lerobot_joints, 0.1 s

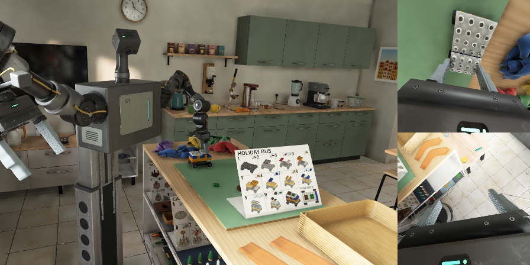R joints -5 122 1 67 -64 54 68, 456 -672 490, 49 27 -83, 40 -91 -6, 110. L joints 63 114 -100 129 -50 -21 149, 173 597 110, 12 14 -98, -76 64 0, 63. Torso joints 838. Base. Camera 975 -1013 702, -45 85 -26, 88 48 5
{"right_j1.pos": -5.5, "right_j2.pos": 122.1, "right_j3.pos": 0.8, "right_j4.pos": 67.1, "right_j5.pos": -63.6, "right_j6.pos": 54.0, "right_j7.pos": 68.2, "right_grip.pos": 100, "left_j1.pos": 63.3, "left_j2.pos": 114.0, "left_j3.pos": -100.3, "left_j4.pos": 129.1, "left_j5.pos": -50.0, "left_j6.pos": -21.2, "left_j7.pos": 148.5, "left_grip.pos": 57, "t1.pos": 837.9, "forward.pos": 0.0, "left.pos": 0.0, "turn_left.pos": 0.0}

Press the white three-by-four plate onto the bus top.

{"right_j1.pos": -5.4, "right_j2.pos": 122.1, "right_j3.pos": 0.7, "right_j4.pos": 67.1, "right_j5.pos": -63.6, "right_j6.pos": 54.0, "right_j7.pos": 68.2, "right_grip.pos": 100, "left_j1.pos": 63.2, "left_j2.pos": 113.9, "left_j3.pos": -100.8, "left_j4.pos": 129.1, "left_j5.pos": -49.4, "left_j6.pos": -21.5, "left_j7.pos": 148.3, "left_grip.pos": 48, "t1.pos": 838.0, "forward.pos": -0.1, "left.pos": 0.1, "turn_left.pos": 0.0}
